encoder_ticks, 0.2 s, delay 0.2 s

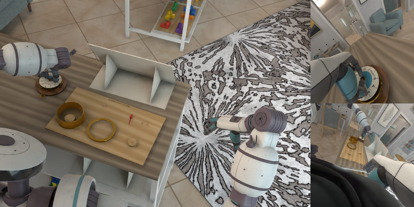R joints 17 74 69 94 110 -116 -43, 417 -699 1083, 0 1 -100, 64 77 1, 119, tips 21 -14 152, 30 130 154, 6 130 154. L joints 151 19 -123 87 85 -94 130, 853 123 901, 2 5 -100, -35 -94 -5, 4, tips 24 -39 134, 28 -71 136, 9 -55 83. Torso joints 278. Base. Camera -320 -405 2143, 65 -2 -76, 4 -100 6
2242,2887,2830,3114,3298,732,1558,119,21,-14,152,30,130,154,6,130,154,3766,2264,644,3035,3013,979,3530,4,24,-39,134,28,-71,136,9,-55,83,278,0,0,2048

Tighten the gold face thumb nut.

2241,2888,2828,3112,3297,733,1556,119,21,-14,152,30,130,154,6,130,155,3741,2415,710,3185,2793,1198,3174,0,27,-56,125,30,-55,126,9,-55,81,278,0,0,2048
